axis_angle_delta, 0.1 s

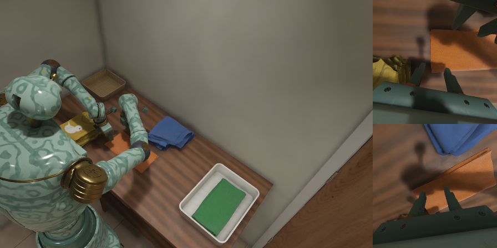R 497 28 82, -5 -5 -100, -25 -97 6, 45. L 406 96 74, 17 -6 -98, -23 -97 2, 48. Base. Camera -138 -698 1249, 57 34 -75, 61 -78 10

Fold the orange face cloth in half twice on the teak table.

right position: -0.2 1.4 -0.3; rotation: -0.03 0.05 1.00 4.5; gripper: 4.7
left position: -0.2 0.0 -0.3; rotation: -0.25 -0.07 0.97 4.1
base: 0.0 0.0 0.0
